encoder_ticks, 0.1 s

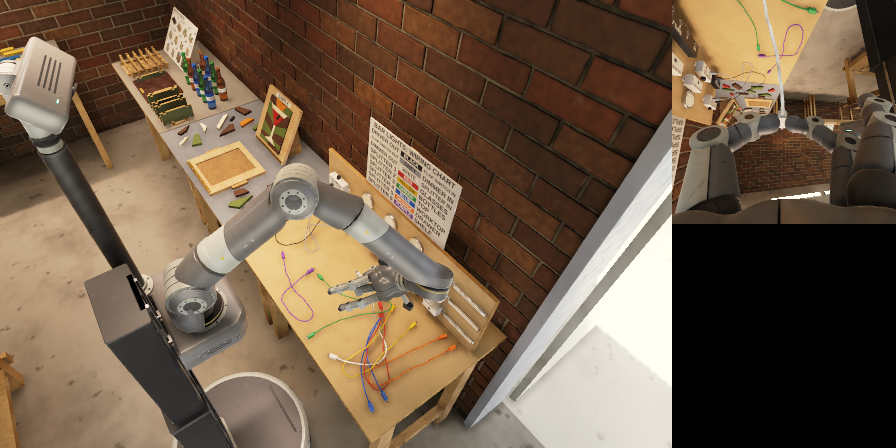R joints 17 43 -27 91 -99 -119 -27, 497 -148 1230, -19 72 -67, -98 -21 5, 5, tips 0 -17 159, 30 102 172, 0 11 160, -30 107 170. Torso joints 987. Base. Camera 19 -713 2280, 38 56 -74, 83 -56 0
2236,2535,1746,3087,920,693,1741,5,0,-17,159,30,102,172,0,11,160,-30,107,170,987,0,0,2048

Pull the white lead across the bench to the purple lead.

2305,2483,1796,3072,1000,594,1881,0,0,-3,150,30,100,173,0,-10,146,-30,102,173,987,0,0,2048
